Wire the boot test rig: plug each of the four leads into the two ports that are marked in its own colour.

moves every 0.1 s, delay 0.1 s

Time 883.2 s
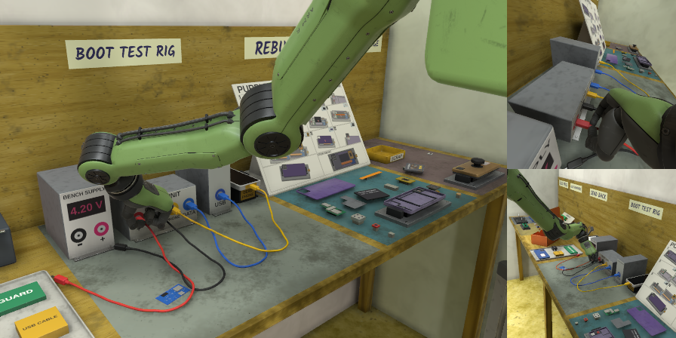C519 R447600442473593524581508558000t516539606i519554608m506545563r490543556e508537405

R495499504t502510494
R495499504t501507496i500491495m500499502r500499502
R495499504500500500500t501502498i500497498m500498507r500497506
Rt501498500i499503500m500500508r500498506
Ri499504500m500500506r500499506
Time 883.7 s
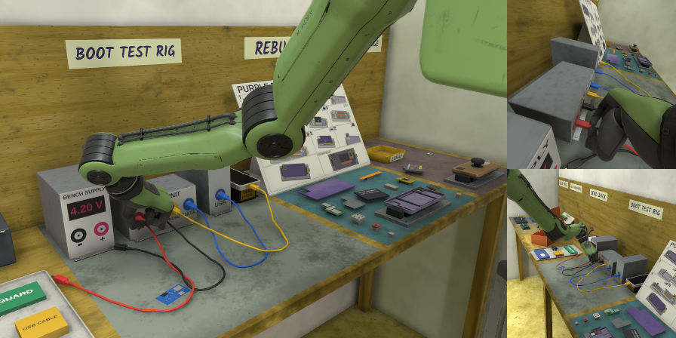C519 R447600443473593525581508559000t516539606i519554608m506544565r490542558e509537405

Rt501498500i499504500m500501504r500500505
Rt501494501i499506500
R499500502t502493501i499506501m500500502
R501500500t502493502
Ri500501500m500499501
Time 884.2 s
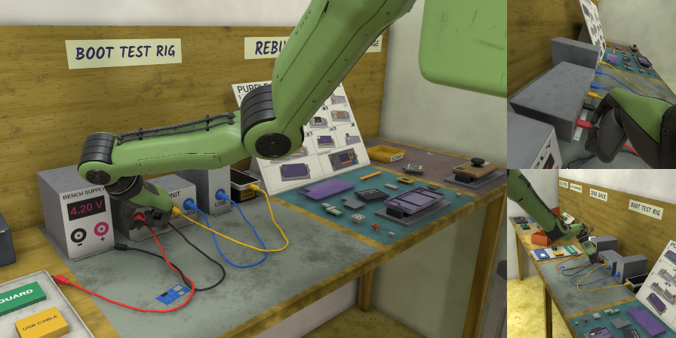C519 R446600443473593525581508559002t516535605i518561607m506544573r490541565e509537405

R502500499t500501500m500499501
Ri500499500
hold
R500499500t499495500i499505500
R502493499501500499500t499487501i498516500
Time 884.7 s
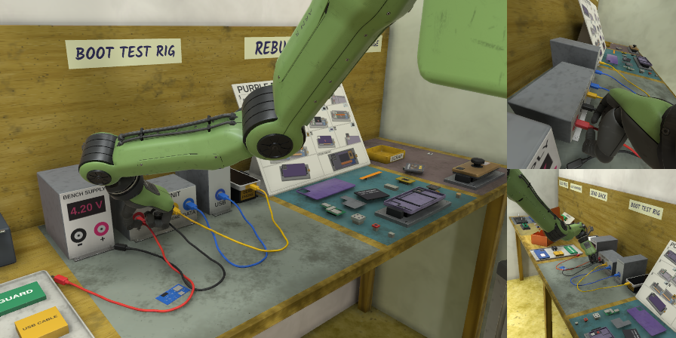C519 R447600443473593525581508559004t518533606i518561608m506543574r490541565e510538405

R505485499503500499500t497482505i496528505
R508479499504500499500t497482512i496538515
R509476498504500498500t498478516i499521515
R509479498503500498500t501485512i501504509
R507484498503500499500t502490506i502495504
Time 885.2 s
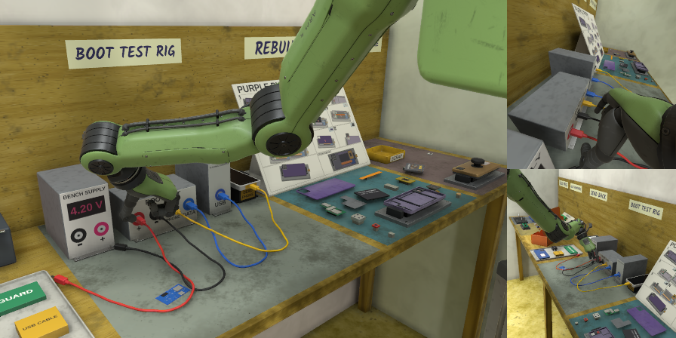C519 R450591442475592530581503559050t515506622i514599623m506543574r490541565e514537409

R504492498t500497501
Rt500498501
Rt499499500i500499500
R500500500
hold
hold
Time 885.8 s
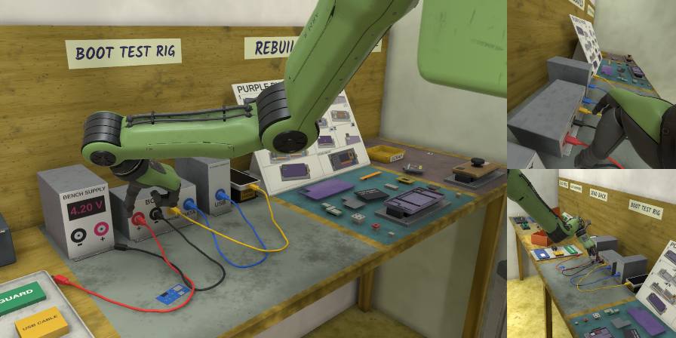C519 R452588442475592532581501559054t515499625i515594625m506543574r490541565e515537410

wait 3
B500500505
B500500519
R499500499 B500500539
B500500554
B500500558
R500499499 B500500553
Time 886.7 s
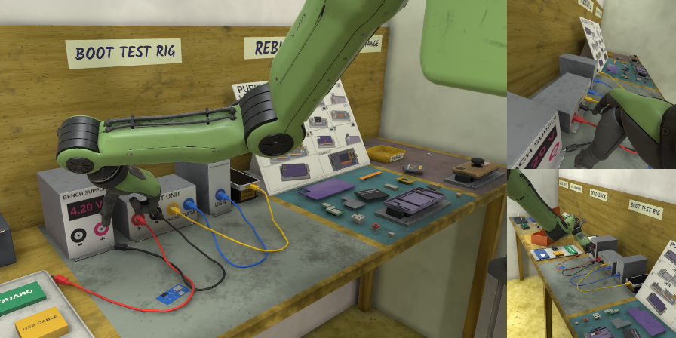C519 R441588430472592529575502566054t515499625i515594625m506543574r490541566e507537404

B500500539
B499500518
hold
R501501501
hold
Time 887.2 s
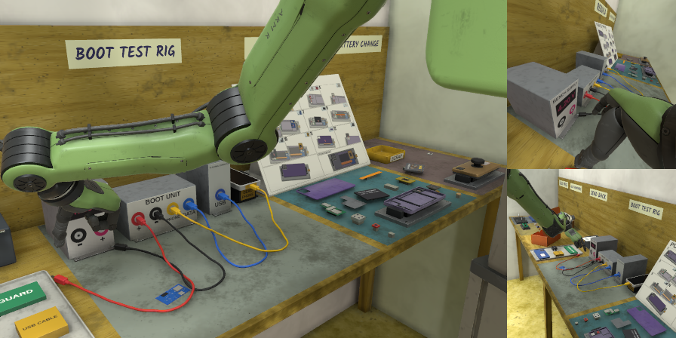C519 R430588415469592526567501575054t515499625i515594625m506543574r490541566e499537397

hold
hold
R503502508502502500500
R507506517503504499500
R509510523503505499500
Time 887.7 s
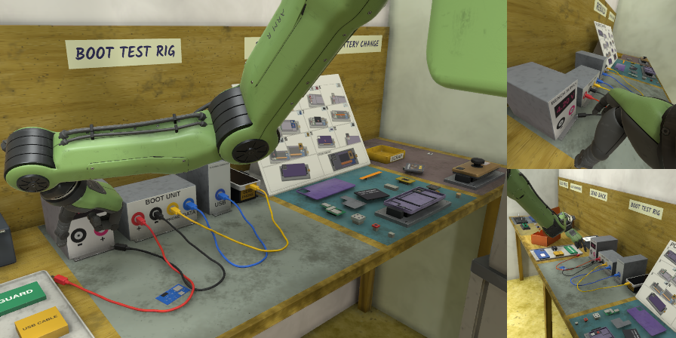C519 R430589416469591527568501574054t515499625i515594625m506543574r490541566e499537397

R509513524503505500500
R509516523503505501500
R508519521502505502500
R505524515500505503500
R502526507498504505500
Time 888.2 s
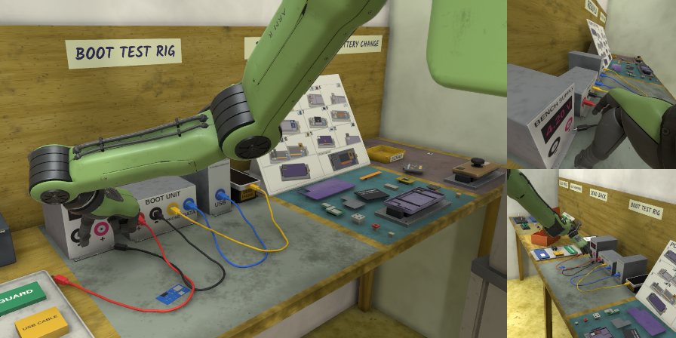C519 R435597429472589534575498567054t515499625i515594625m506543574r490541566e499536398

R499522495497500505500
R497514486497496504500
R495506478496493503500
R493501474496491502500
R492499472495489502500
